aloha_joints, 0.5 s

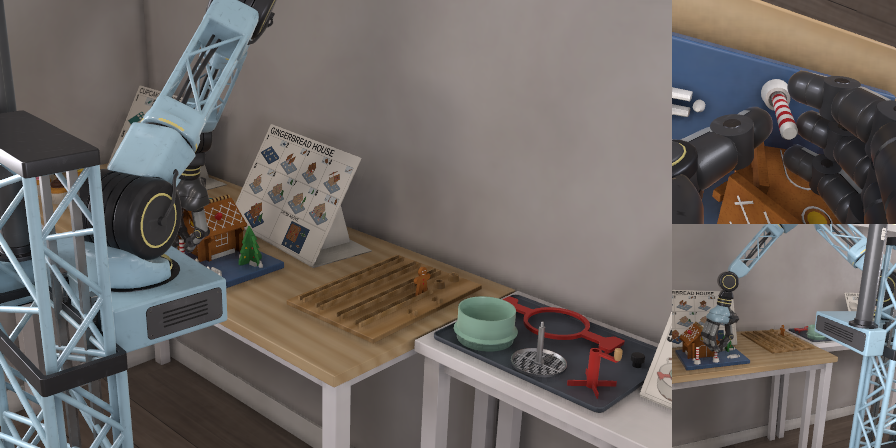R joints -24 49 36 108 -40 30 -27, 446 538 86, -5 15 -99, -33 93 16, 16, tips 0 -21 176, 30 11 177, 0 19 179, -30 11 177. Torso joints 576. Camera -540 -1314 908, 58 73 -35, 79 -62 1
[-0.412, 0.854, 0.636, 1.878, -0.690, 0.532, -0.469, 0.11, 0.000, -0.021, 0.176, 0.030, 0.011, 0.177, 0.000, 0.019, 0.179, -0.030, 0.011, 0.177, 0.576]

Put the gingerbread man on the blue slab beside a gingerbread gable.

[-0.412, 0.854, 0.636, 1.878, -0.690, 0.532, -0.468, 0.18, 0.000, -0.026, 0.176, 0.030, 0.024, 0.178, 0.000, 0.024, 0.178, -0.030, 0.024, 0.178, 0.576]
